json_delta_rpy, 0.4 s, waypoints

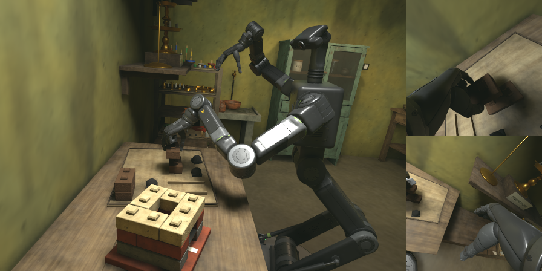R 406 -164 1240, 0 0 -100, 100 0 0, 96, tips 15 -12 123, 21 106 124, 4 106 125, -13 107 122, -28 104 102. L 560 221 922, 0 0 -100, -93 -36 0, 33, tips 15 -14 125, 15 -80 126, 7 -44 66, -10 -41 58, -21 -40 52. Base. Camera 233 1209 1324, 19 -93 -31, -97 -22 8

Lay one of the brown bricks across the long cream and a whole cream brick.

{"right": {"position": {"x": 0.3, "y": 0.7, "z": -0.1}, "thumb": {"thumb_x": -0.1, "thumb_y": 0.0, "thumb_z": 0.0}}, "left": {"position": {"x": -3.0, "y": 100.9, "z": 36.2}, "rotation": {"roll": -0.1, "pitch": 0.0, "yaw": 4.3}, "grip": 0.20, "thumb": {"thumb_x": 2.2, "thumb_y": -22.9, "thumb_z": -4.7}, "index": {"index_x": 2.0, "index_y": 23.1, "index_z": -4.7}, "middle": {"middle_x": 0.0, "middle_y": -1.0, "middle_z": -2.5}, "ring": {"ring_x": 0.0, "ring_y": -0.7, "ring_z": -2.2}, "little": {"little_x": 0.0, "little_y": -0.9, "little_z": -1.1}}, "base": {"forward": 0.0, "left": -0.1, "turn_left": 0.0}}
